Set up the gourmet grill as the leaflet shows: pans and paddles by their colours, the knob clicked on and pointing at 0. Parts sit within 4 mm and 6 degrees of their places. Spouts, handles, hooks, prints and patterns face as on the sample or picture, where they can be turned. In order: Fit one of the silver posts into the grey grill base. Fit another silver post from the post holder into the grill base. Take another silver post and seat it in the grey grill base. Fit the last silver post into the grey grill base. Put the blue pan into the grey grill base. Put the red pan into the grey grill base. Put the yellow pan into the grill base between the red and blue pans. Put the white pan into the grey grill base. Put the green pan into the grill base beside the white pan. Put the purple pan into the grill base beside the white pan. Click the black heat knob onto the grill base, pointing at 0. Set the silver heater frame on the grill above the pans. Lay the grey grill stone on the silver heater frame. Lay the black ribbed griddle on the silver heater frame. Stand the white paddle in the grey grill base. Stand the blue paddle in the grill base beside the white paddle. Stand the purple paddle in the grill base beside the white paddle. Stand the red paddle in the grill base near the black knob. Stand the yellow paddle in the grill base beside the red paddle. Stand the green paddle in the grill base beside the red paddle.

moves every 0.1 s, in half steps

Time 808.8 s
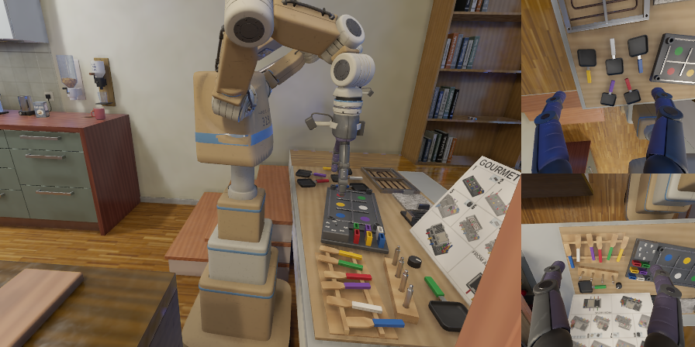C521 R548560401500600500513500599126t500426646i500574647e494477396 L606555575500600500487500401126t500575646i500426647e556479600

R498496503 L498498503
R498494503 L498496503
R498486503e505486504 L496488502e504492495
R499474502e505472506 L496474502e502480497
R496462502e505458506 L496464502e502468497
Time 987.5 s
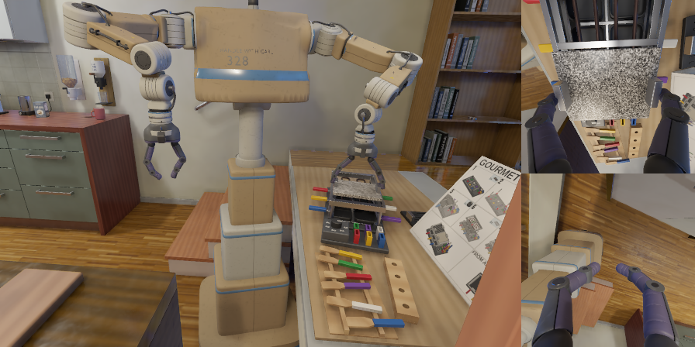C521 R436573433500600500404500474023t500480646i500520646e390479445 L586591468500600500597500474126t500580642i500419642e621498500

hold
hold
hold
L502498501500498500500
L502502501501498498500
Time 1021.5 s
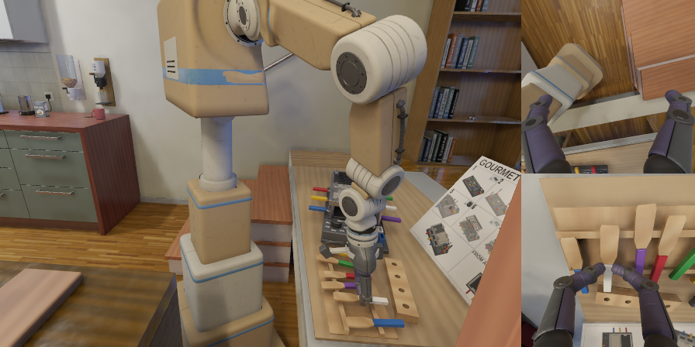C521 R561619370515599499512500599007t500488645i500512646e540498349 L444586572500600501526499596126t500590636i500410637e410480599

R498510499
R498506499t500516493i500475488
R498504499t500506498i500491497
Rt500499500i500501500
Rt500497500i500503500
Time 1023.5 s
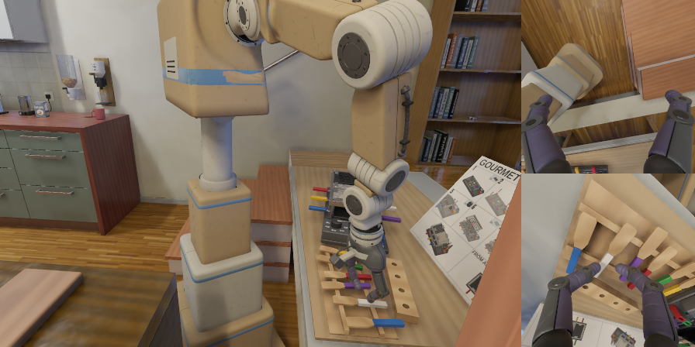C521 R562614370516598508455500589021t500481646i500519647e539493347 L444586572500600501526499596126t500590636i500410637e410480599

R504494498501462498500
R502494497501462498500
R501494498502460497500
R503494500502460497500
R504494498501462498500
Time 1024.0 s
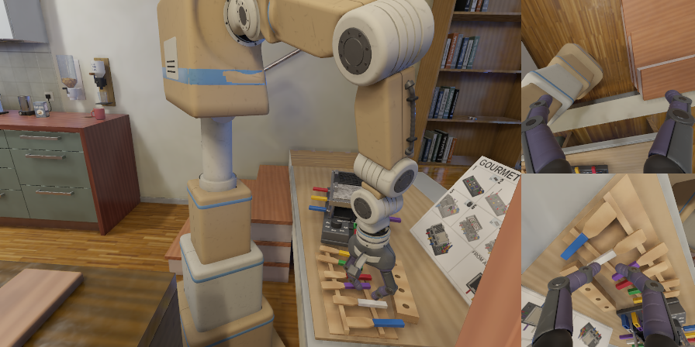C521 R563614369514598515426500567021t500481646i500519647e539492346 L444586572500600501526499596126t500590636i500410637e410480599

R504494498501460498500
R504496498501460498500
R506496499501460498500
R504496501503462500500
R504496498503462500500
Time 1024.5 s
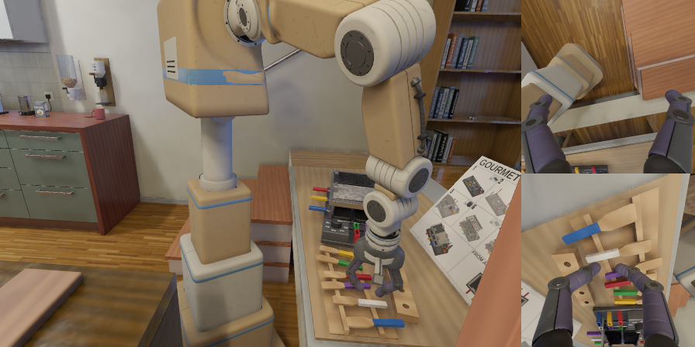C521 R565613369508598520407500537021t500481646i500519647e540492347 L444586572500600501526499596126t500590636i500410637e410480599

R504496498501462498500
R504496498501460498500
R504496498503460500500
R506496499503460500500
R506496499502460501500
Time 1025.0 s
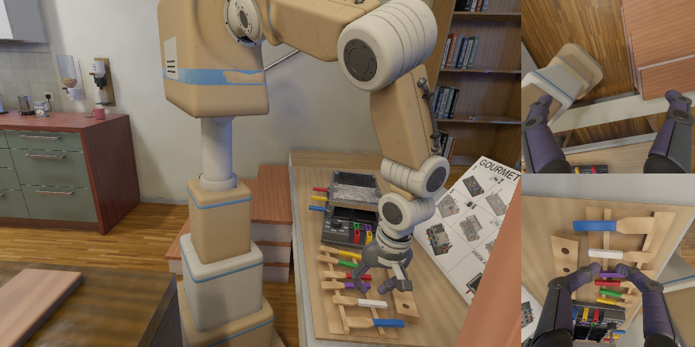C521 R567613369501597524400500501021t500481646i500519647e541493348 L444586572500600501526499596126t500590636i500410637e410480599

R504496501502462501500
R504496501503462500500
R504496498503460500500
R504496498502460501500
R506496499500460500500
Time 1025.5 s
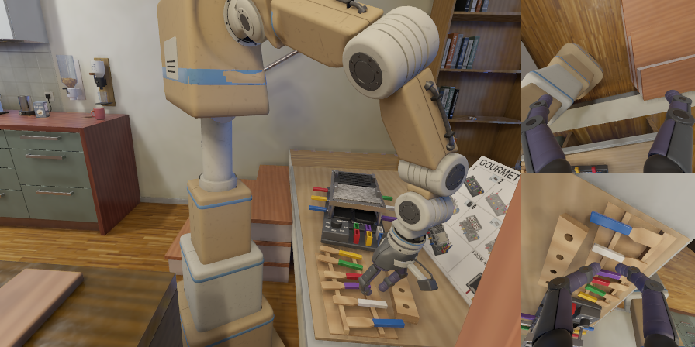C521 R568612369491597524406500466021t500481646i500519647e544496351 L444586572500600501526499596126t500590636i500410637e410480599

R504498501500460500500
R504498501502460501500
R506496499502460501500
R506496499502460501500e525506524
R506498499502462501500
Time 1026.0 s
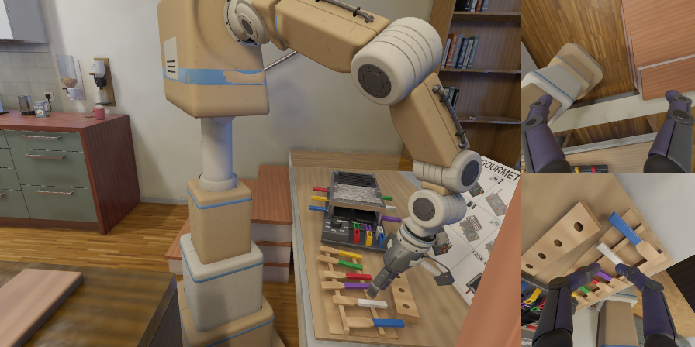C521 R570612369482596521425500434021t500481646i500519647e549498356 L444585572500600501526499596126t500590636i500410637e410480599

R506498502502460501500
R503498500502460501500
R504496501502462501500
R504496501500462503500
R504498501500460503500
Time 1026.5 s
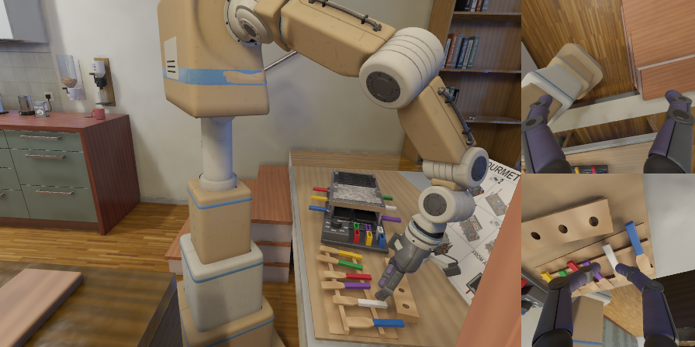C521 R571612369474596514452500412021t500481646i500519647e554500362 L444586572500600501526499596126t500590636i500410637e410480599

R506498499500460500500
R504498501500460500500
R504496501500462503500
R504496501500466503500
R502498501499472502500
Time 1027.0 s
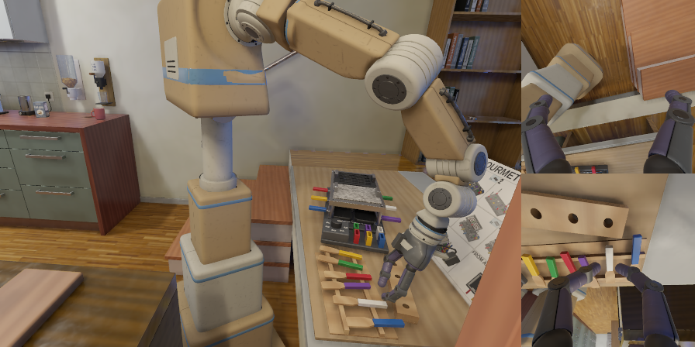C521 R573612369469595505485501401021t500481646i500519647e559501369 L444586572500600501526499596126t500590636i500410637e410480599

R500498500500484500500
hold
hold
hold
R497510498502498501500
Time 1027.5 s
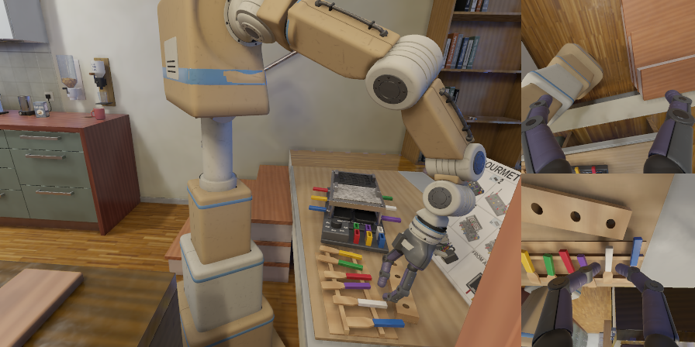C521 R573612369469595504489501401021t500481646i500519647e559501370 L444586572500600501526499596126t500590636i500410637e410480599

R498522496502496501500
R498530499502496501500
R497532500
R497528500
R498520499t500504500i500495500
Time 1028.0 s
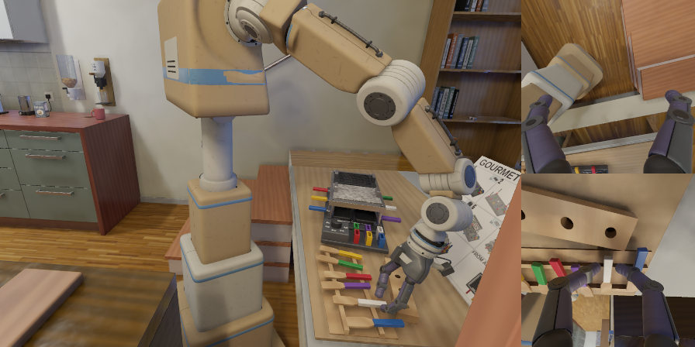C521 R573620368468595504491502400021t500481646i500519647e559510378 L444586572500600501526499596126t500590636i500410637e410480599

R498510499
R497504500i500495500
R498500499t500504501i500495500
Ri500496500
Rt500500499i500498500
